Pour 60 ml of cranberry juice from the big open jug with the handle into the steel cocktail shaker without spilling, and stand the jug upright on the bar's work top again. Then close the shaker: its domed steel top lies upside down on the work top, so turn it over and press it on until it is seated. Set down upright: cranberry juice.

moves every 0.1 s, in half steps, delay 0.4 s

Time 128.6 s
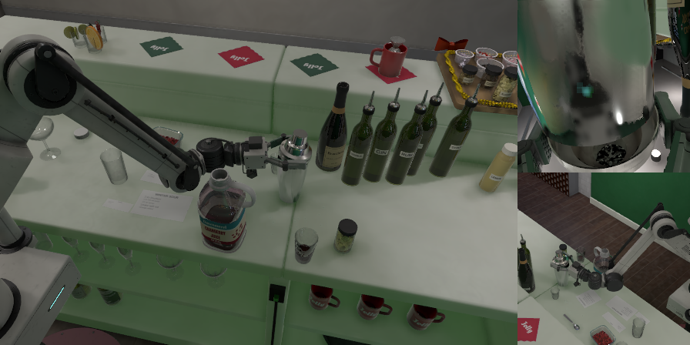C545 R528667443600491499501500600095e405584395

R502496500
hold
hold
hold
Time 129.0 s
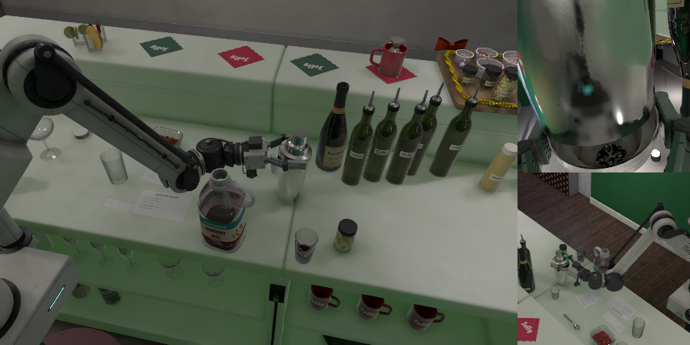C545 R528667443600491499501500600095e405584395

hold
R500506498
R499514496
R501518496
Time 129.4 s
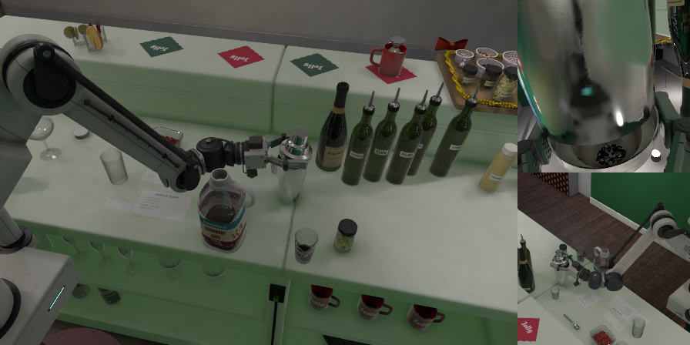C545 R529667443600491499501500600095e405584394

R498520498
R498516500
R494512499
R492508499
